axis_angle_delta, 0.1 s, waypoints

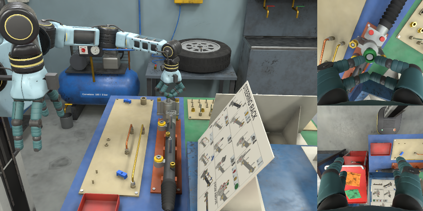R 308 -362 411, 0 0 -100, 0 100 0, 112, tips 19 -66 131, 19 66 131, -19 66 131, -19 -66 131. L 573 292 159, 0 0 -100, 88 48 0, 16, tips 19 15 109, 19 -16 110, -19 -8 106, -19 8 106. Base. Camera 594 -893 757, -5 88 -47, 100 6 0

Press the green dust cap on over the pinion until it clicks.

right position: 0.0 0.0 0.0; rotation: -0.49 -0.86 0.12 0.1
left position: 0.0 0.0 -1.9; rotation: -0.05 -0.44 0.90 0.5; gripper: 0.1; thumb: 0.0 -0.4 -0.2; index: 0.0 0.9 -0.6; middle: 0.0 0.0 0.0; ring: 0.0 0.0 0.0
base: 0.0 0.0 0.0
